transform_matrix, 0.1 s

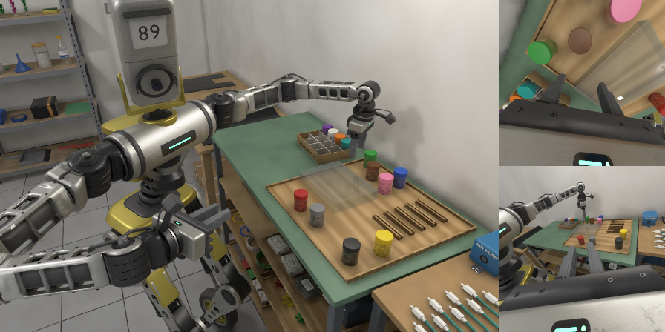R 370 -134 268, 0 98 -17, 100 0 0, 21. L 387 534 117, -7 1 -100, 0 -100 -1, 61. Base. Camera 777 -518 705, -55 66 -51, 79 62 -5
right matrix: 0.002 1.000 0.002 0.370 0.173 -0.002 0.985 -0.134 0.985 -0.002 -0.173 0.268; gripper: 0.021
left matrix: 0.998 0.001 -0.067 0.387 0.002 -1.000 0.014 0.534 -0.067 -0.014 -0.998 0.117; gripper: 0.061
base: 0.000 0.000 0.000

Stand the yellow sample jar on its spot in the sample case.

right matrix: 0.001 1.000 0.003 0.370 0.173 -0.003 0.985 -0.134 0.985 -0.001 -0.173 0.268
left matrix: 0.999 0.036 -0.029 0.424 0.036 -0.999 0.011 0.480 -0.028 -0.012 -1.000 0.119
